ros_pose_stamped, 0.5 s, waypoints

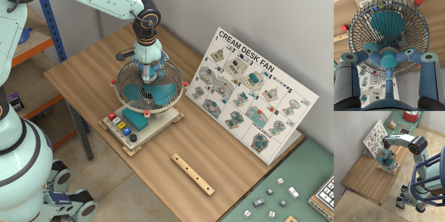R 435 -147 234, 1 0 -100, 72 70 1, 34, tips 0 -26 132, 21 12 132, -21 12 132. Base. Camera -75 -794 1168, 39 43 -81, 74 -67 0
pose: {position: {x: 0.4346, y: -0.1470, z: 0.2340}, orientation: {x: 0.390, y: 0.921, z: 0.003, w: 0.002}}
gripper: {position: 0.0335}
thumb: {thumb_x: 0.0000, thumb_y: -0.0261, thumb_z: 0.1322}
index: {index_x: 0.0210, index_y: 0.0121, index_z: 0.1321}
middle: {middle_x: -0.0208, middle_y: 0.0120, middle_z: 0.1320}
base: {forward: 0.0000, left: 0.0000, turn_left: 0.000}

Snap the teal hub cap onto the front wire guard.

pose: {position: {x: 0.4348, y: -0.1470, z: 0.2255}, orientation: {x: 0.390, y: 0.921, z: 0.003, w: 0.002}}
gripper: {position: 0.0187}
thumb: {thumb_x: 0.0000, thumb_y: -0.0207, thumb_z: 0.1296}
index: {index_x: 0.0110, index_y: 0.0081, index_z: 0.1271}
middle: {middle_x: -0.0119, middle_y: 0.0076, middle_z: 0.1276}
base: {forward: 0.0000, left: -0.0001, turn_left: 0.000}
